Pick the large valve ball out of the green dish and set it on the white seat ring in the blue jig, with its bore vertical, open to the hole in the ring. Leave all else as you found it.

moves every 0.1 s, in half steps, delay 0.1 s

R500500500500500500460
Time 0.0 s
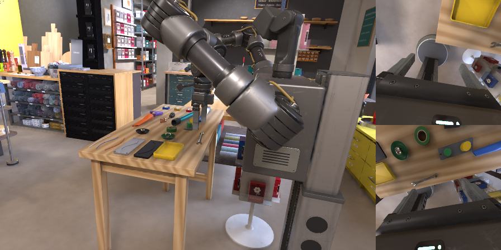C518 R518565583500600500530500595110e580481579 L515573469500600500530500596110e485486417

R485500505502500508460
R464498511505500517460
R438498517510500532470
R419498523514500546500
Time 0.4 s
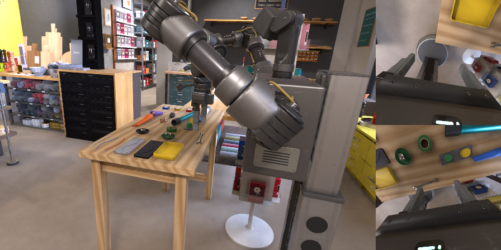C518 R514564584492600503530500595068e581482580 L515573469500600500530500596110e485486417

R422498524514500546500
R441496518510500532500
R466498511506500519500
R484498503
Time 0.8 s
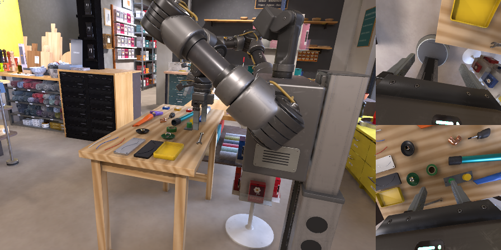C518 R500564589467594511530500595060e584487585 L515573470500600500530500596110e485486417

hold
hold
hold
hold
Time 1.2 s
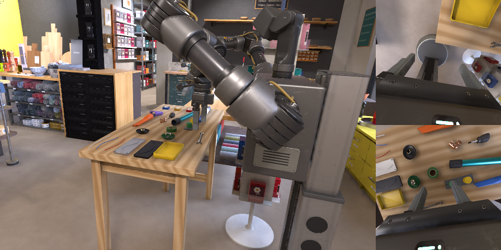C518 R499564589464593511530500595060e584488585 L515573469500600500530500596110e485486417

B500500503
B500500509
B500500516
B500500522
R497500497 B500500527
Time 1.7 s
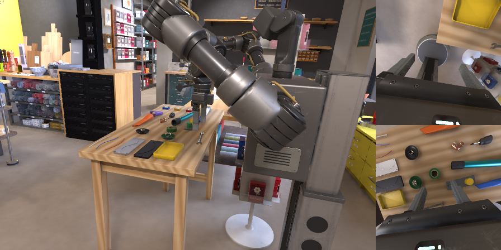C518 R495564587464593510527500596060e581488585 L515573468500600500527500596110e485486415

L499500498 B500500533
B500500538
R499498498 B500500544
B500500548
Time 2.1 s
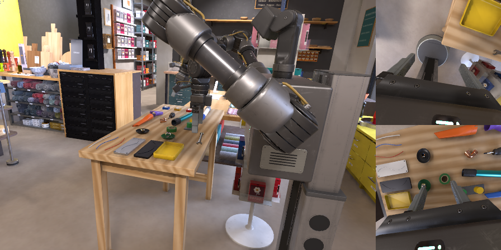C518 R482564577463593507518500598060e567488584 L512573460500600500518500598110e488486405

B500500553
B500500558
R499500498 L499500498 B500500563
B500500566
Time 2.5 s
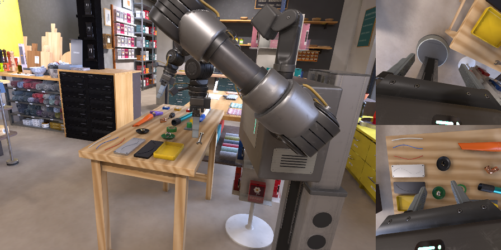C518 R464564561463593502505500600060e545488578 L510573450500600500505500600110e495486389

L501500497 B500500570
R499498498 B500500573
B500500578
B500500580
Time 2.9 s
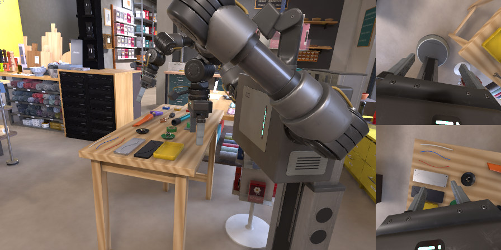C518 R440564530463593494482500598060e518488566 L510573432500600500482500598110e508486371

B500500582
B500500584
B500500584
B500500587
